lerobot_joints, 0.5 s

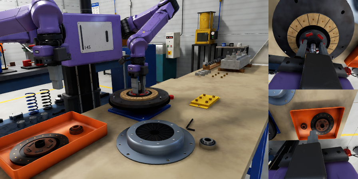R joints 82 80 106 120 -46 -120 64, 422 -341 215, 0 0 -100, 27 -96 0, 0. L joints 116 22 54 120 -62 -66 113, 370 54 101, 0 0 -100, 13 -99 0, 44. Torso joints 788. Base. Camera 1027 -559 361, -72 64 -28, 67 74 -5
{"right_j1.pos": 81.8, "right_j2.pos": 80.5, "right_j3.pos": 105.6, "right_j4.pos": 119.5, "right_j5.pos": -46.4, "right_j6.pos": -120.0, "right_j7.pos": 64.2, "right_grip.pos": 0, "left_j1.pos": 115.9, "left_j2.pos": 22.5, "left_j3.pos": 53.5, "left_j4.pos": 120.4, "left_j5.pos": -62.0, "left_j6.pos": -66.4, "left_j7.pos": 112.7, "left_grip.pos": 46, "t1.pos": 788.1, "forward.pos": 0.0, "left.pos": 0.0, "turn_left.pos": 0.0}

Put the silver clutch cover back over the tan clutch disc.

{"right_j1.pos": 76.8, "right_j2.pos": 54.6, "right_j3.pos": 103.0, "right_j4.pos": 93.9, "right_j5.pos": -60.1, "right_j6.pos": -113.3, "right_j7.pos": 59.6, "right_grip.pos": 0, "left_j1.pos": 123.3, "left_j2.pos": 25.3, "left_j3.pos": 58.2, "left_j4.pos": 120.9, "left_j5.pos": -49.8, "left_j6.pos": -73.5, "left_j7.pos": 110.4, "left_grip.pos": 46, "t1.pos": 787.8, "forward.pos": -0.1, "left.pos": 0.0, "turn_left.pos": 0.0}
